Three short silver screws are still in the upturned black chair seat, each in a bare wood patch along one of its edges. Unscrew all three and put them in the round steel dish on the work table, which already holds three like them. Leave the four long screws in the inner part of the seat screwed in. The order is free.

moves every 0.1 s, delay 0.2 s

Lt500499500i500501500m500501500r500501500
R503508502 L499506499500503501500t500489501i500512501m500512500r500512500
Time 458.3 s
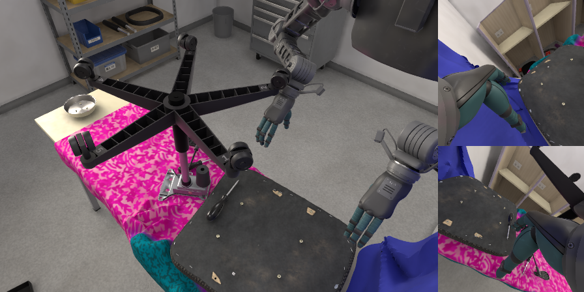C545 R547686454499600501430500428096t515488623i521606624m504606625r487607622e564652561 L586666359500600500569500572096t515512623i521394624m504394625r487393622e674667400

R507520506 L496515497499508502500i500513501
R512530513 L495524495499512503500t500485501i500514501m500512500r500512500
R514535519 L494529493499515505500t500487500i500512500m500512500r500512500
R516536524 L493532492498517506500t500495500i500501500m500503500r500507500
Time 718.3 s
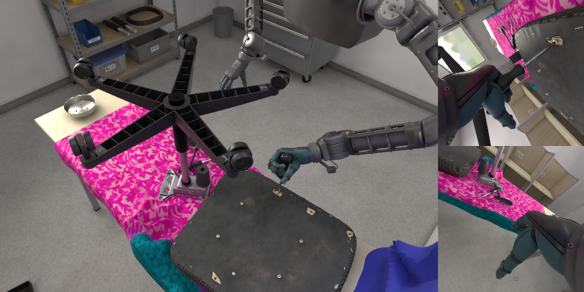C545 R517718560499600500420500440096t515488623i521606624m504606625r487607622e539616648 L541696418428519434563478425017t497500623i519469585m506467582r491470577e653621404

L495500509500525499500e485485489
L495500509500525500500e481485488
L495499510500525500500
L496499512501526499500
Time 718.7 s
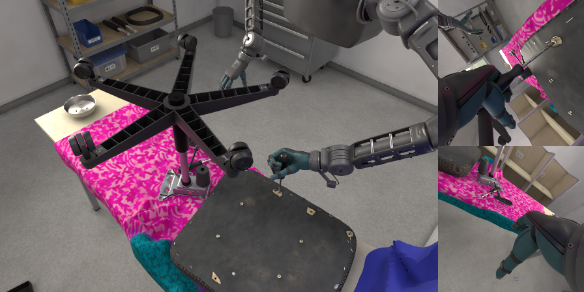C545 R517718560499600500420500440096t515488623i521606624m504606625r487607622e539616648 L538696423408520465530477407017t497500623i519469585m506467582r491470577e649614399

L498500513501528499500
L499500514500530500500e460487489
L499500511500524500500e461486491
L499499504500512500500e476490495
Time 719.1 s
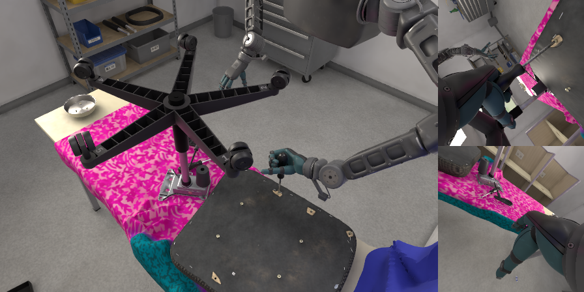C545 R517718560499600500420499440096t515488623i521606624m504606625r487607622e539616648 L537697429402520504492478403017t497500623i519469585m506467582r491470577e639609395

Le494498499
hold
hold
hold
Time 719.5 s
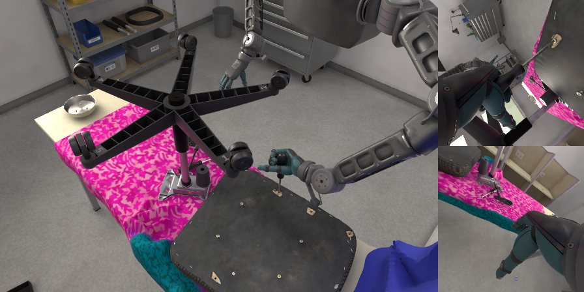C545 R517718560499600500420500440096t515488623i521606624m504606625r487607622e539616649 L537697432404520520476477406017t497500623i519469585m506467582r491470577e629605392

hold
Li500500496m499501494r500501494
Lm499502492r500502492
Li500500496r500502492
Li500499497m500500495r500501493
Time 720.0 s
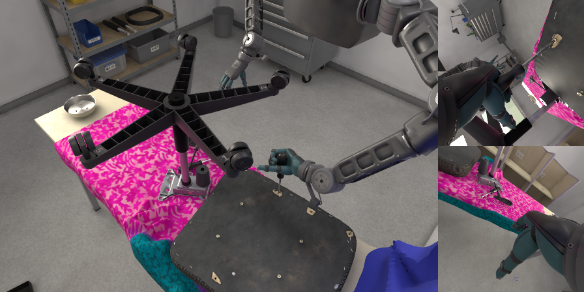C545 R517718560499600500420500440096t515488623i521606624m504606625r487607622e539616649 L537697432404520520476478406017t497500623i519469584m506467581r491470576e629605392

Li500499497m500499496r501500493
Li500499497m500498497r501500493
Li500499497m500498497
Li500499497m501498497r500499495
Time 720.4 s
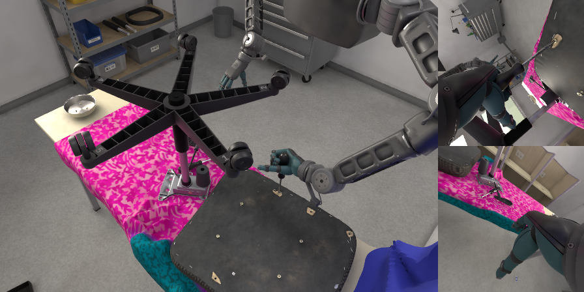C545 R517718560499600500420500440096t515488623i521606624m504606625r487607622e539616649 L537697432404520520476478406017t497500623i519469579m505468573r491472568e629605392

Li500499497m501498497
Li500499497m501498497
Li500499497m500498496
Li500498497
L499500499500497500500
L499500494500485500500
L500501489500472500500i500498497
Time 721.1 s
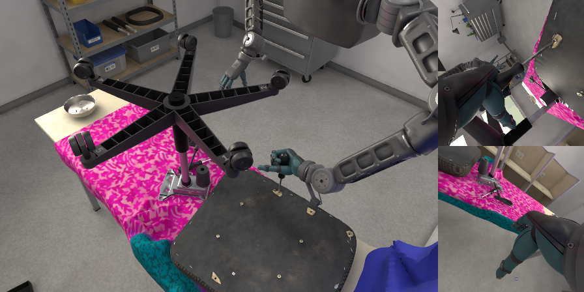C545 R517718560499600500420500440096t515488623i521606624m504606625r487607622e539616649 L537697432404520520476478406019t497500623i519466573m506466571r492472567e629605392

L503501487500468500500
L504501487499470500500
L505501488499472501500
L506501490500474501500
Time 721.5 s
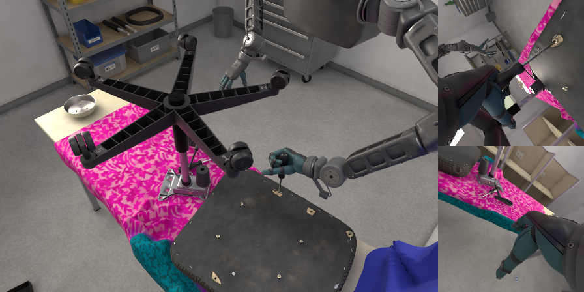C545 R517718560499600500420500440096t515488623i521606624m504606625r487607622e539616648 L537696427403521488507478403020t497500623i519465572m506466571r491471566e640609395

L507501491500474500500e517515511
L507501491500473501500e514518512
L509502491500469501500e507520510
L511502490499466501500
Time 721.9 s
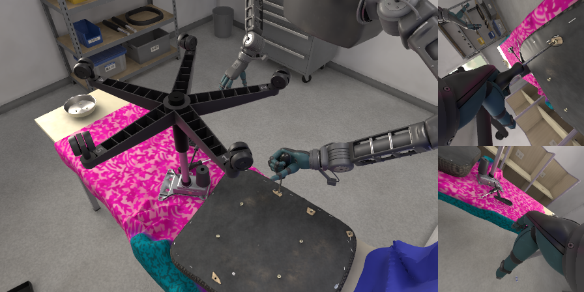C545 R517718560499600500420500440096t515488623i521606624m504606625r487607622e539616648 L539696420415521452544477413020t497500623i519464572m506466571r491471566e650614400

L513502491499464500500
L515502493499462500500
L516502495499462500500
L516502497499462501500
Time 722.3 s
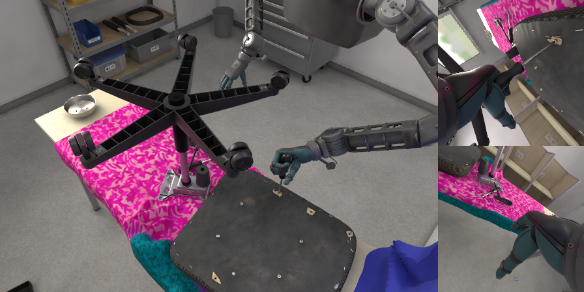C545 R517718560499600500420499440096t515488623i521606624m504606625r487607622e539616648 L544696415446521419578478442020t497500623i519464572m506466571r491471566e650623403

L517502500498462501500
L517502502498461500500
L517502505498461500500e470538524
L515502506498466500500
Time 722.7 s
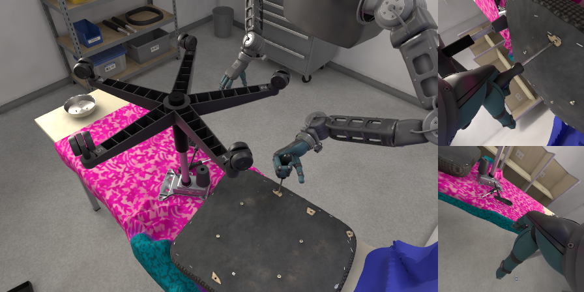C545 R517718560499600500420499440096t515488623i521606624m504606625r487607622e539616648 L552696412489522403596478484020t497500623i519464572m506466571r491471566e643637409

L509502504498480500500
hold
hold
L500502501
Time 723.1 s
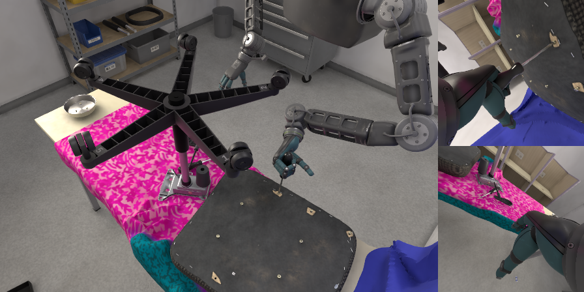C545 R517718560499600500420499440096t515488623i521606624m504606625r487607622e539616648 L560696414537522410592477532020t497500623i519464572m505466571r491471566e634649417

Li500501504m500500506r500500506
Lm500498507r500499508
Li501500504m500498507r500499508
L500500501498499500500i501501504m500498507r500498508
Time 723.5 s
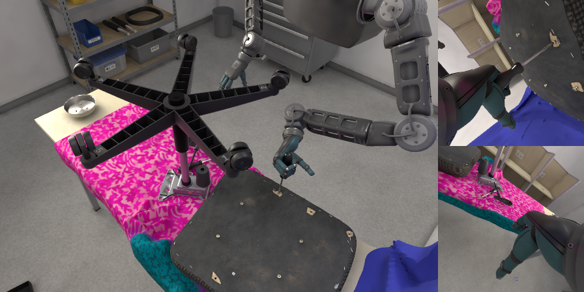C545 R517718560499600500420499440096t515488623i521606624m504606625r487607622e539616648 L560696414538522410591477533020t497500623i519465572m505466572r491472567e634649417

L499499500m500502503r500501503
Li499502502m500503501r500502502
Li499502502m500503501r500502500
Li499502502r500500501
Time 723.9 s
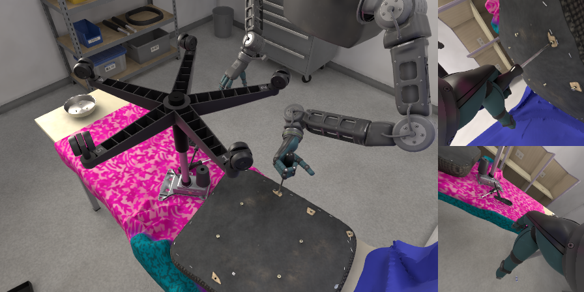C545 R517718560499600500420499440096t515488623i521606624m504606625r487607622e539616648 L561697414539521410591477535020t497500623i520466578m505465581r491470578e634649417

Li500501503m500500501r500498500
Li500501503
Li500501503
Li500501503
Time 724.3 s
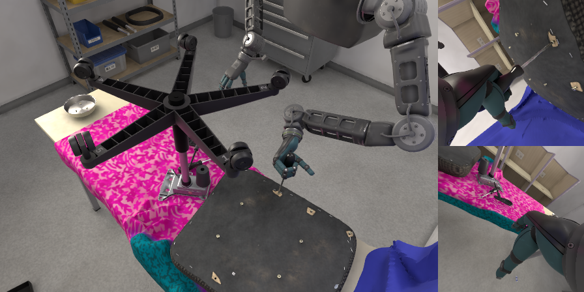C545 R517718560499600500420500440096t515488623i521606624m504606625r487607622e539616648 L561697414539520410591477535017t497500623i519468581m505467582r491471578e633650417

Lr500499500
L498500499500505500500
L491500496500521500500
L486499494500535500500
L484499496500541500500
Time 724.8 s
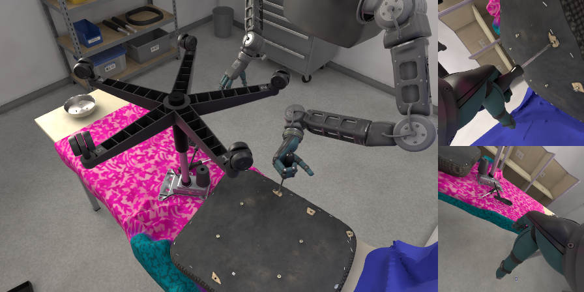C545 R517718561499600500420499440096t515488623i521606624m504606625r487607622e539616648 L559697414533520408593477529017t497500623i519469585m505467582r491470577e634649417

L482500500501542500500
L482500503501543500500
L483500505500543500500
L484500509500543500500e515464487
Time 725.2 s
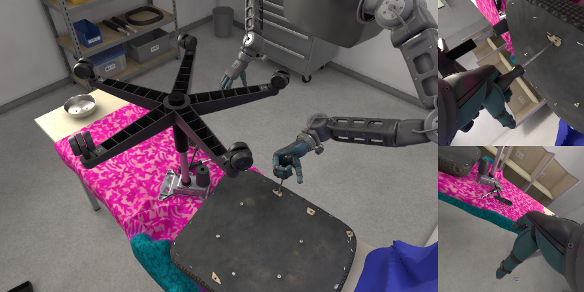C545 R517718560499600500420500440096t515488623i521606624m504606625r487607622e539616648 L549696413476520405593478472017t497500623i519469585m505467582r491469577e645634408

L486500511501541500500e509470490
L490500510501535499500e503477492
L494501509500529498500e497482492
L493501508500526499500e489485490
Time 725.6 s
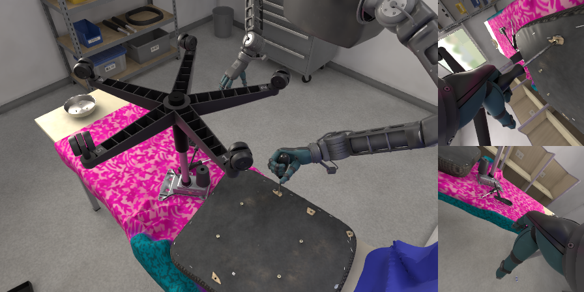C545 R517718560499600500420499440096t515488623i521606624m504606625r487607622e539616649 L541696418426519435561478424017t497500623i519469585m505467582r491469577e652619402

L494500509500526500500e482484488
L495499510500526500500e478484488
L496499511500527500500
L496500514500531500500
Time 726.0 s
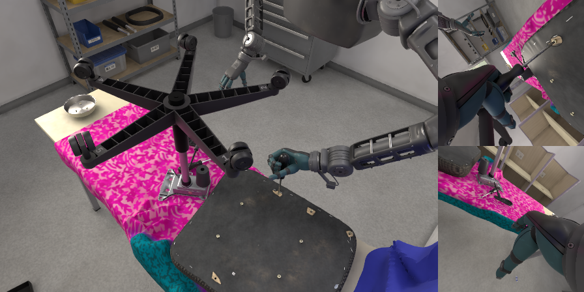C545 R517718560499600500420499440096t515488623i521606624m504606625r487607622e539616648 L538696423407520468527477407017t497500623i519469585m505467582r491469577e648612398

L497500517500537499500
L499499513500529499500e461487491
L500500506500514499500e479493496
hold
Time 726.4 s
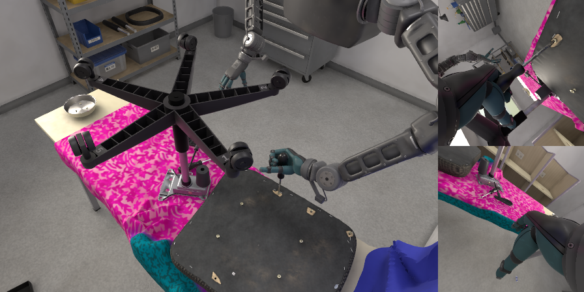C545 R517718560499600500420499440096t515488623i521606624m504606625r487607622e539616648 L537696431403520513482477404017t497500623i519469585m505467582r491469577e634607393

L501500501
hold
Li500500496m500501494r500501493
Lm500502493r500502492
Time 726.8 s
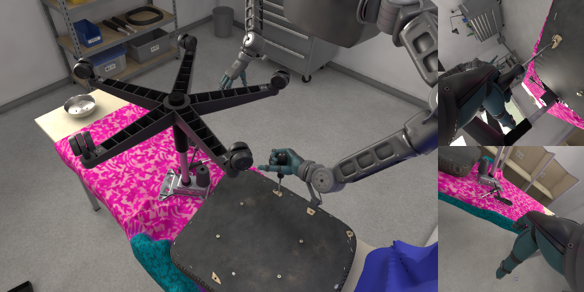C545 R517718560499600500420500440096t515488623i521606624m504606625r487607622e539616648 L537696432404521520476477406017t497500623i519469585m505467582r491469577e629605392

Li500500496m500501493r500502492
Li500499496m500500495r500501493
Lm500499497r500501492
Li500499497m500498497r499501492
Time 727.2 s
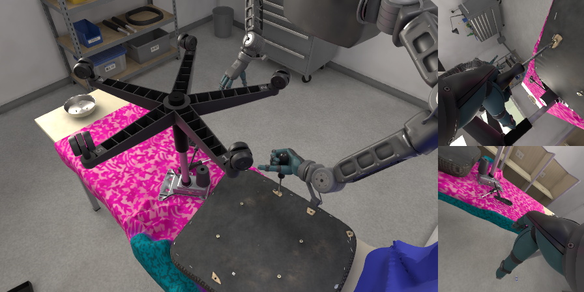C545 R517718560499600500420500440096t515488623i521606624m504606625r487607622e539616648 L537696432404521520476477406016t497500623i519469581m505468575r491471570e629605392

Li500499497m500498497r499500493
Li500499497
Li500499497m500498497r500499495
Li500499497
Li500498497
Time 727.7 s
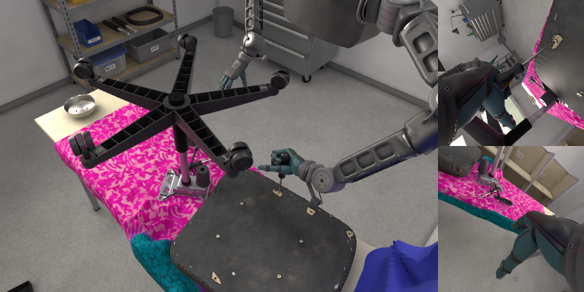C545 R517718560499600500420500440096t515488623i521606624m504606625r487607622e539616648 L537696432404521520476477406018t497500623i519467575m505467571r491472566e629605392

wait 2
L498500494500485501500
L498501488500470501500i500499497
L503502486500467500500
L504501487500471500500
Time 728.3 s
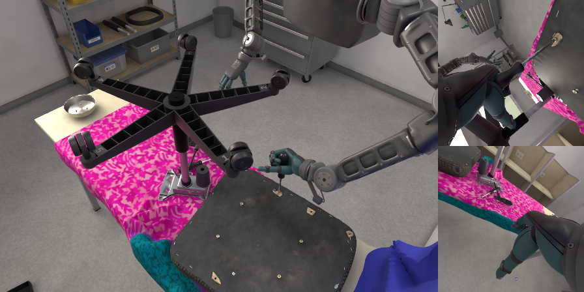C545 R517718560499600500420499440096t515488623i521606624m504606625r487607622e539616648 L536696430403520512484477404019t497500623i519465572m506466571r491472566e632606393

L504501488500473501500
L506502490499473501500
L506502490499474501500e518518512
L507501490500473501500e514519512
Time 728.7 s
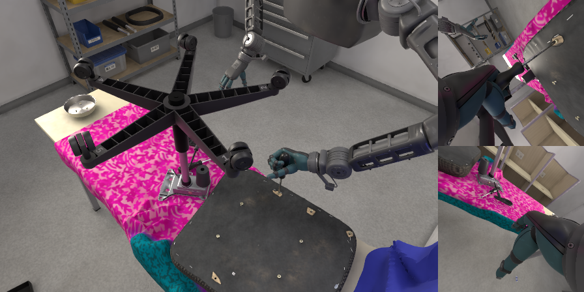C545 R517718560499600500420500440096t515488623i521606624m504606625r487607622e539616648 L538696423409521464531478408019t497500623i519465572m505466571r491472566e646611397

L509502490500469501500
L511502490499466501500
L513502491499464501500
L515502492499463501500
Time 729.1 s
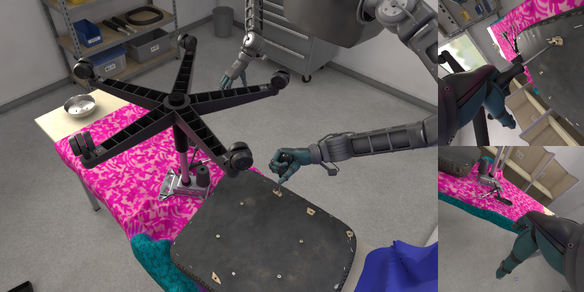C545 R517718560499600500420500440096t515488623i521606624m504606625r487607622e539616648 L542696417431521431566478428019t497500623i519465572m505466571r491472566e652618402

L516503495498462500500
L516503497498461500500
L517503500498461501500
L517502502498462501500e472540521
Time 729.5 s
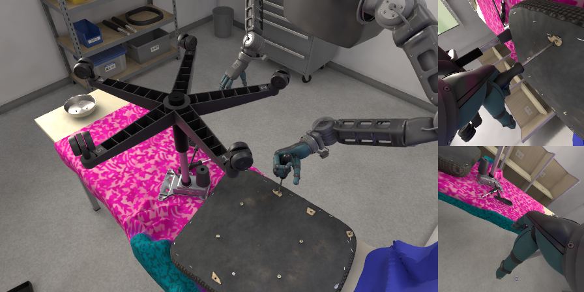C545 R517718560499600500420499440096t515488623i521606624m504606625r487607622e539616648 L549696412476522405593478471020t497500623i519465572m505466571r491472566e647629405

L517502504498462500500e470538523
L514502505498466500500e473533523
L509502505497479500500
hold
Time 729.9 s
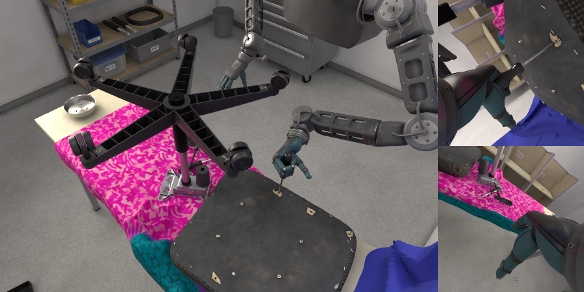C545 R517718560499600500420499440096t515488623i521606624m504606625r487607622e539616648 L558696413528523407595477523020t497500623i519465572m505466571r491472566e638644413

hold
hold
Li500501504m500500506r500500506
Lm500498508r500499508
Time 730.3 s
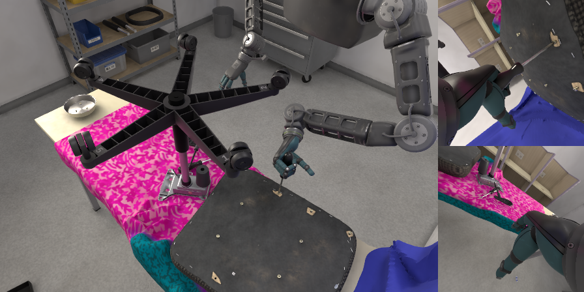C545 R517718560499600500420499440096t515488623i521606624m504606625r487607622e539616649 L560696413538522410591478534019t497500623i519465572m505466571r491472566e634649417

Li501500505r500499508
Li501500504m500499506r500498508
Li500501503m500502502r500501504
Lm500503502r500501503
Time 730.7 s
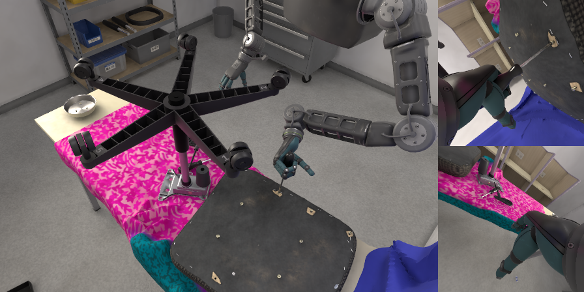C545 R517718560499600500420500440096t515488623i521606624m504606625r487607622e539616649 L561697414539521410591477534020t497500623i520466576m505465579r491471574e634649417

L500500500500500500500i499502502m500502501
Li500502502r500499500
Li500501503r500498500
Li500501503
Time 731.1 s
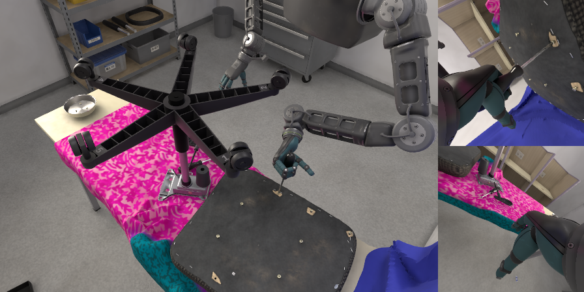C545 R517718560499600500420500440096t515488623i521606624m504606625r487607622e539616649 L560697414539521410591478534018t497500623i519467579m505467581r491472578e633650417

Li500501503
Li500501503
L499500499500503500500
L493499497500517500500
L486499495500532500500m500499501
L484499496500540499500
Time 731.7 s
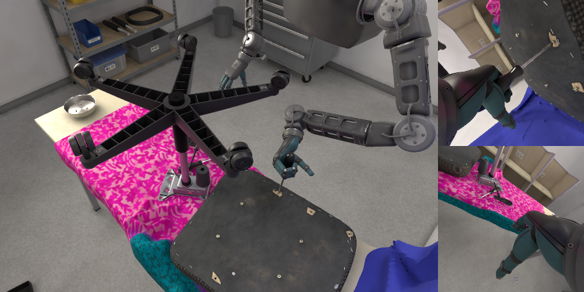C545 R517718560499600500420499440096t515488623i521606624m504606625r487607622e539616649 L560697414538521410592478533017t497500623i519469585m505467582r491470578e634649417

L483500499500543499500
L482500503500543500500
L483500505501543500500e520457483
L484499508501543500500
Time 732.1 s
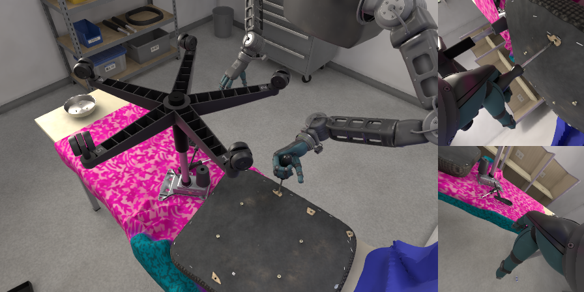C545 R517718560499600500420499440096t515488623i521606624m504606625r487607622e539616649 L550696412479520404594477475017t497500623i519469585m505467583r491470578e644635408

L485499509501542500500
L489501510500536499500
L493501509500530499500e497482492
L494500509500527499500e489482489
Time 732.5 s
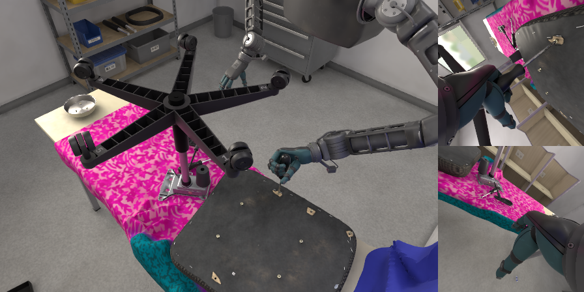C545 R517718560499600500420500440096t515488623i521606624m504606625r487607622e539616648 L542696417433520429568478430017t497500623i519469585m505467583r491470578e652620402

L494500509500526499500e483484488
L495500510500526500500e479485488
L495499511500526500500e475487489
L496499513500530500500e470487489
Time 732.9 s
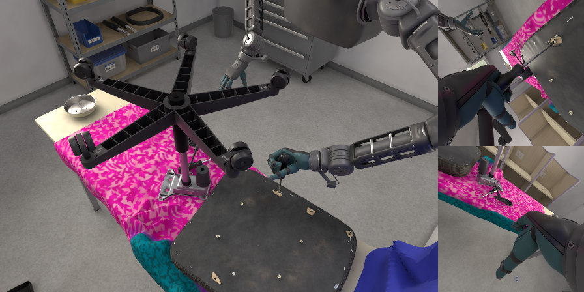C545 R517718560499600500420499440096t515488623i521606624m504606625r487607622e539616648 L538696423408520466529477407017t497500623i519469585m505467583r491470578e648613398

L497500516500536499500e458486488
L499500514500531499500e457486490
L500500507500517499500e475491495
Le493499499
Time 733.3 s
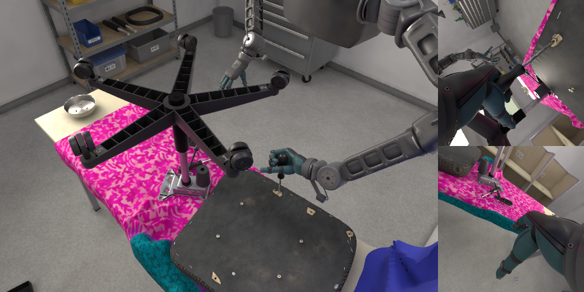C545 R517719560499600500420500440096t515488623i521606624m504606625r487607622e539616648 L537696430403520511484477404017t497500623i519469585m505467583r491470578e635607393

hold
hold
Li500500497m500500495r500500495
Li500500496m500502492r501502492
